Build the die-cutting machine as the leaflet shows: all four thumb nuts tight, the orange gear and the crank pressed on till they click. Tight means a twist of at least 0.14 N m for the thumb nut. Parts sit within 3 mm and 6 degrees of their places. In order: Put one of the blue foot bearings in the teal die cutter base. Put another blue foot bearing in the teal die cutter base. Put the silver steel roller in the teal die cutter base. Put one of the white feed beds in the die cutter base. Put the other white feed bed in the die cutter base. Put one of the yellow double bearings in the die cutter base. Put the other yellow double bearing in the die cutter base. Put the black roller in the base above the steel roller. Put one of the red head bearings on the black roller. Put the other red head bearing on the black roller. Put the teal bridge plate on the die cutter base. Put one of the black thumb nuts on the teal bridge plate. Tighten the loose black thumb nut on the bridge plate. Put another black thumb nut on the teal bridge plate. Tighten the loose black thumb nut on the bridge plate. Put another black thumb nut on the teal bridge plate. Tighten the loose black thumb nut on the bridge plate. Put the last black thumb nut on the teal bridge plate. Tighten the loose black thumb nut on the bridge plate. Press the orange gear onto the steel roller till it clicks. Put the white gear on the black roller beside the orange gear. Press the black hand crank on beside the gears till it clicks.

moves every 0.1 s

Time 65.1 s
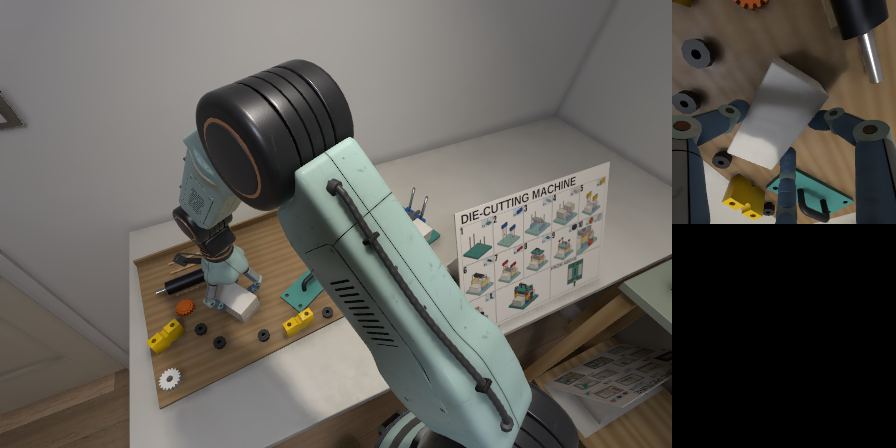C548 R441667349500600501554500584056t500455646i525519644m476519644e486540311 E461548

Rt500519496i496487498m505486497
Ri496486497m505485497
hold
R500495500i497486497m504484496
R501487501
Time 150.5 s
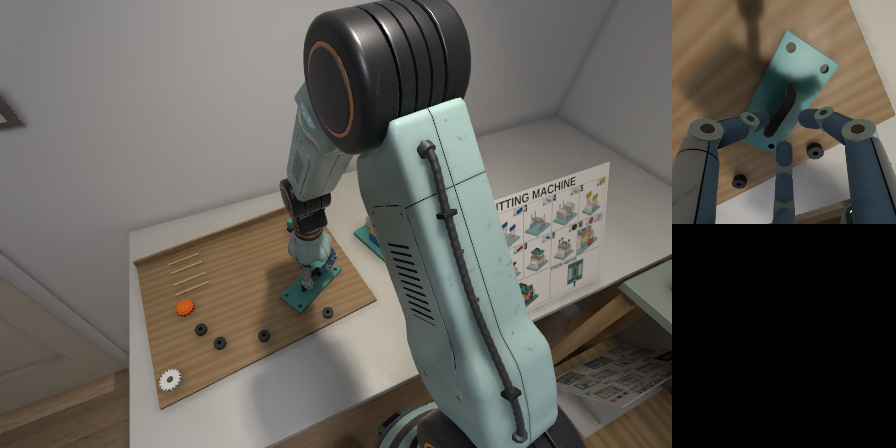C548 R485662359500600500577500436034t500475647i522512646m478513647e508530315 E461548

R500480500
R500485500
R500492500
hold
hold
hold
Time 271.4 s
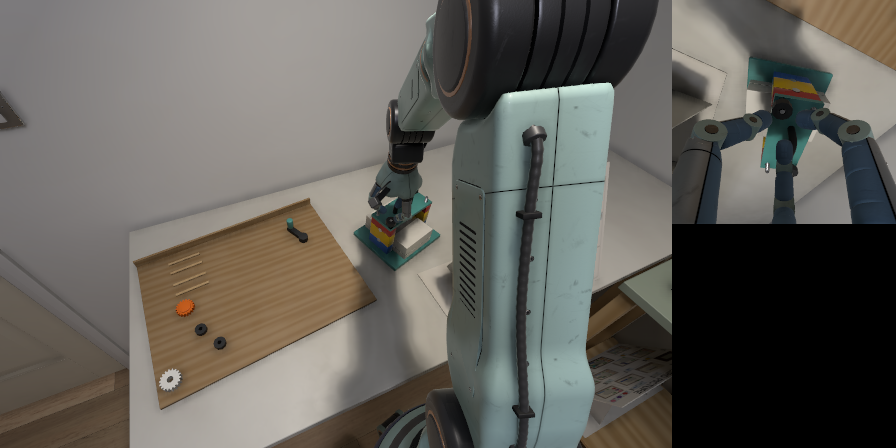C548 R532638385502599513467488594029t500478647i519511647m481511646e530520310 E461548

R500515501501507501500
R500517500
R500516500500501500500
R500513500
R500510500
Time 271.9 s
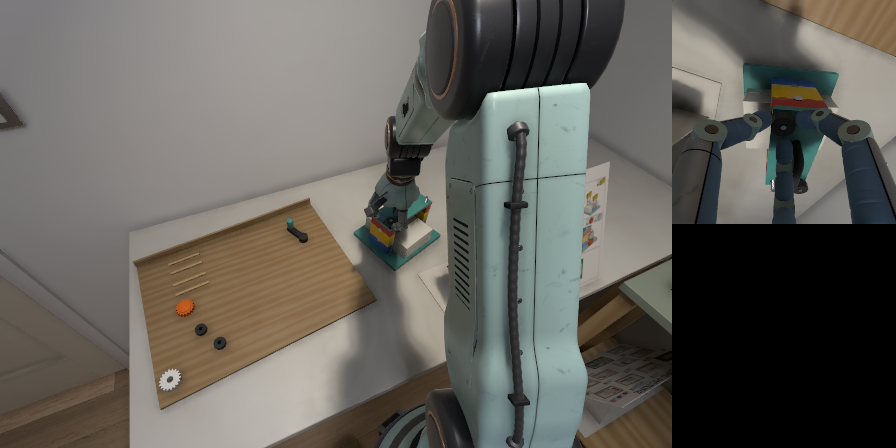C548 R533646385502599514474487596029t500478647i519511647m481511646e530523314 E461548

R500505500
hold
hold
Rt500506500i495498500m504497500
hold
Rt500506500i495497500m504497500
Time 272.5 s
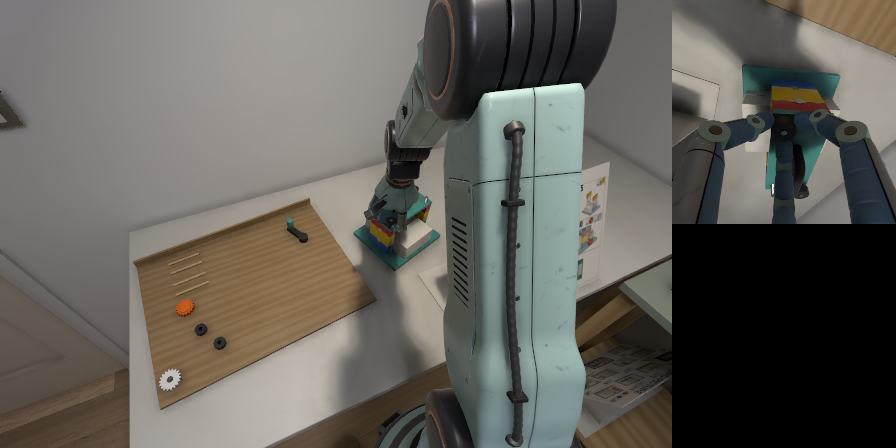C548 R533647385502599514473487596023t500481647i517510647m483510647e530524315 E461548

R500500500t500500499i500500499m504497500
Rt500506497i494496497m505497497
Rt500513494i486491492m513492493
Rt500518492i480488489m518490489
Rt500514494i484490491m514492492
R500500500
Rm514491492
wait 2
R500500500500508501500
R500500500500515502500
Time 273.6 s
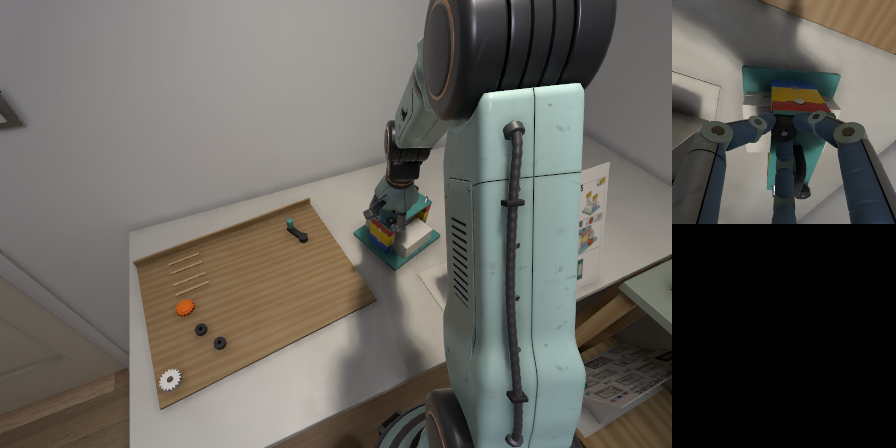C548 R533647385502599514478487597020t500483647i515510646m485509646e530524315 E461548

R500500500501518503500
R500500500501518503500
R500500500501518502500
R500500500500518502500
R500500500500518503500
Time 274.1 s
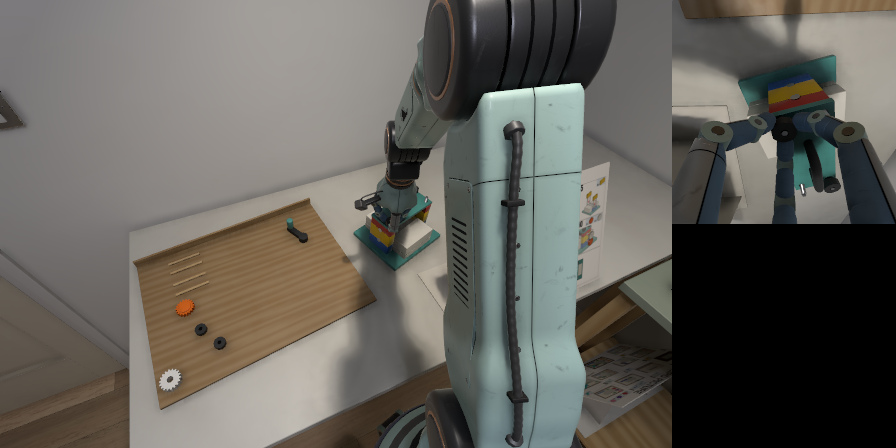C548 R533647385502599514512486598019t500483647i516509646m486510646e530524315 E461548

R500500500501518503500
R499500500501518502500m512489492
R499500500501517502500t500515493i481490490m513487491
R499500500501518503500t500516492i479490488m515485489
R499500500501518503500t500518491i477489486m517483488
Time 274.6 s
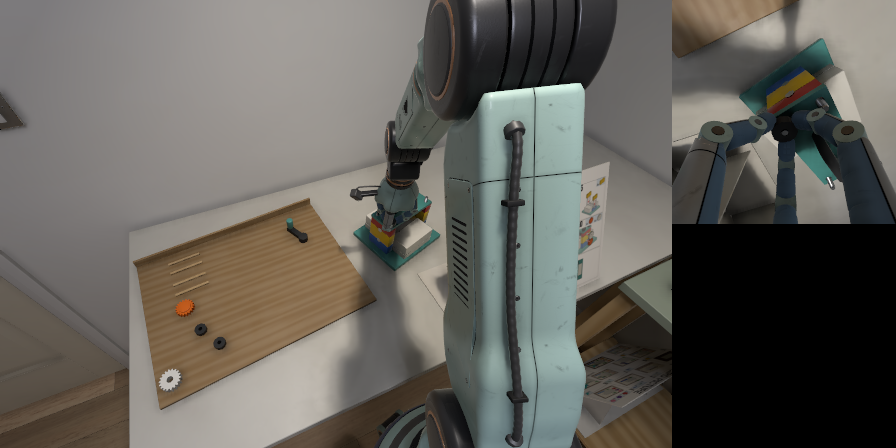C548 R533647385502599514544487589019t500483647i517508647m487511646e530524315 E461548

R499500501500518502500m516483488
R499499501500518502500i476490486m515482488
R499499501501514502500i476491486
R499500501501509502500
R500500500500496499500i475492486m514480488
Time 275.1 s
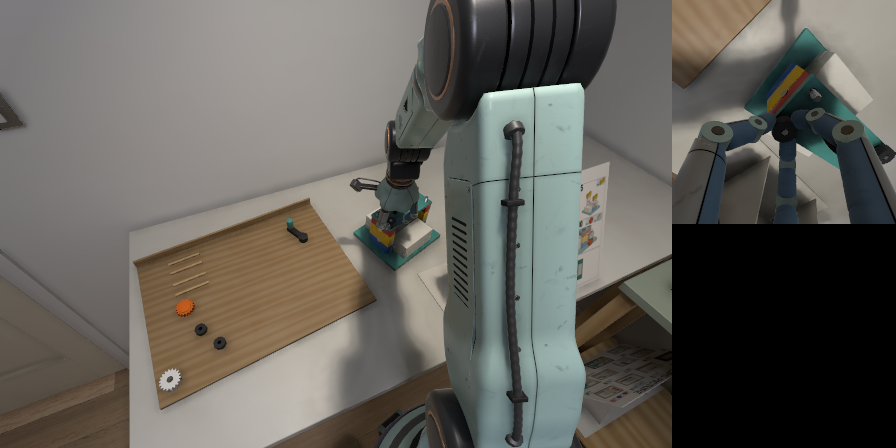C548 R533647385502599514567489574019t500483647i517507647m488512645e530524315 E461548

hold
Ri475492486m513480488
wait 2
R500499500t500509496i487496494m508491495
Rt500501500i499500500m501500500
R500499500t500498500i502501500m498501500
Rt500496500i503502500m497501500
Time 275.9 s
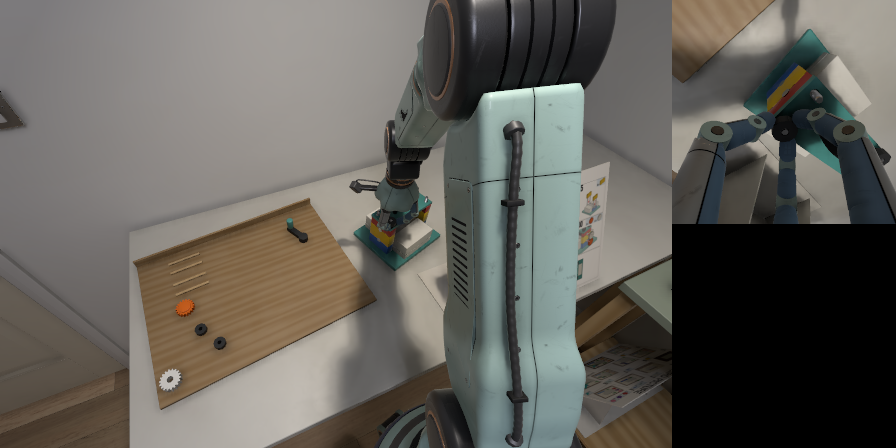C548 R533647385503599513562488578022t500481647i518508647m486513646e530524315 E461548

hold
hold
R499496499499486499500
R498494499499472497500i500501500m498499501
R499496500499467496500
